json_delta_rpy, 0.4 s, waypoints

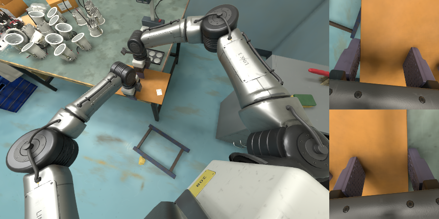R 617 -244 796, -5 8 -100, 55 -83 -9, 65. L 541 -130 794, 5 -8 -100, 55 -83 10, 64. Base. Camera 202 -37 1344, 27 -24 -93, -67 -74 0

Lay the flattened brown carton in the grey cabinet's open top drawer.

{"right": {"position": {"x": -6.6, "y": 2.9, "z": 31.8}, "rotation": {"roll": 0.5, "pitch": 0.6, "yaw": 0.1}, "grip": 0.68}, "left": {"position": {"x": -1.0, "y": -6.4, "z": 32.5}, "rotation": {"roll": -0.2, "pitch": -0.2, "yaw": 0.0}}, "base": {"forward": 0.0, "left": -0.2, "turn_left": 0.0}}
